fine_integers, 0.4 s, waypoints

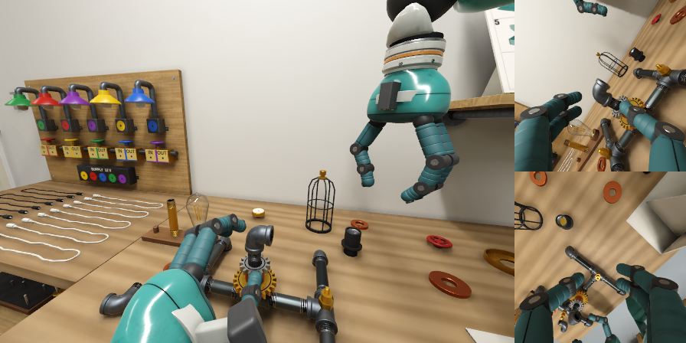R 508 -97 226, 0 0 -100, -73 -68 0, 45, tips 0 -32 145, 12 31 147, -12 31 147. L 400 95 146, 99 -13 -10, -15 -48 -86, 53, tips 0 36 145, 12 -34 147, -12 -34 147. Base. Head 14 15. Camera 198 23 313, 94 24 -25, 25 -97 0
50753,-9711,22571,28773,-12588,-42,4512,0,-3153,14530,1152,3068,14666,-1152,3069,14666,40021,9543,14640,-16342,10995,-15970,5339,0,3643,14538,1152,-3393,14706,-1152,-3420,14699,0,0,0,2504,2544

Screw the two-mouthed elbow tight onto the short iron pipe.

50711,-9859,22537,28790,-12474,-19,4591,0,-3252,14562,1151,3104,14672,-1151,3104,14672,41325,9138,16252,-12520,17853,-9028,6562,0,4240,14505,1152,-4095,14672,-1151,-4068,14687,-1,-9,-2,2504,2544
